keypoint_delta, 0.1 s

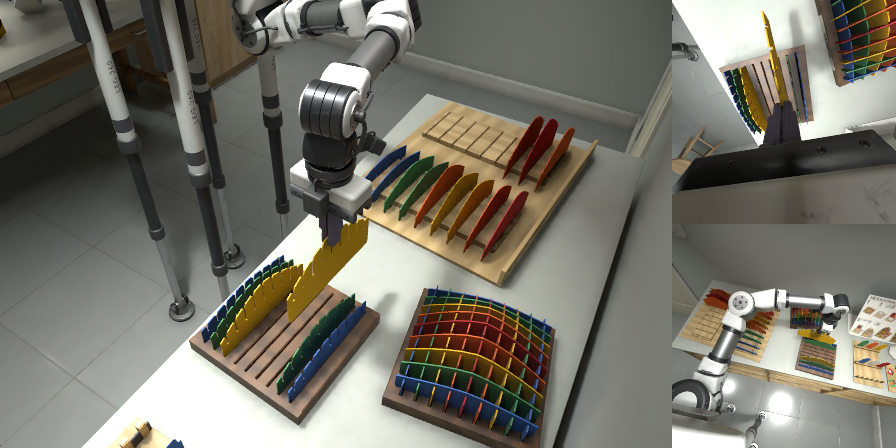R -5 570 567, 0 100 0, 81 0 -58, 1. Base. Camera 1631, 0 69 72, 100 -1 0

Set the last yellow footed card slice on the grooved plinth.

R472505467504500496496500501
